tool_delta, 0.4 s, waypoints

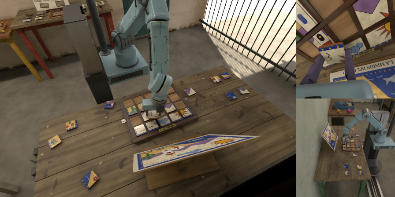R 28 587 426, -1 100 0, 100 1 4, 51. Base. Camera 656, -3 75 66, 100 4 0

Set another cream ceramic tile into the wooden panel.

R529573499500500575495
